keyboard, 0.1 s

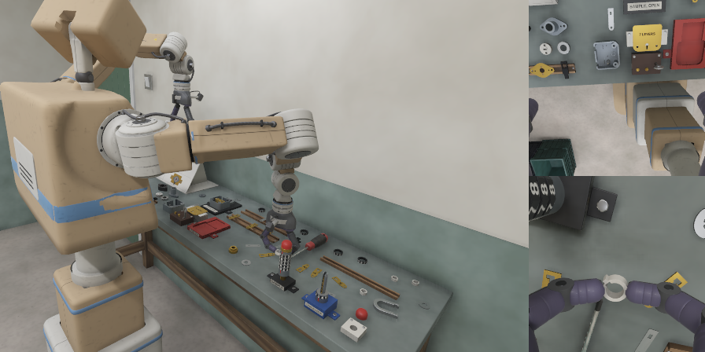R 81 528 841, 0 100 0, -86 0 50, 14, tips 0 -17 130, 0 14 130. L -290 242 1184, 0 100 0, 71 0 -70, 126, tips 0 75 146, 0 -74 147. Base. Camera 569, 2 32 95, 100 -7 0

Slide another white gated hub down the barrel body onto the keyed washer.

R> d1 r20 s2 e1 x14
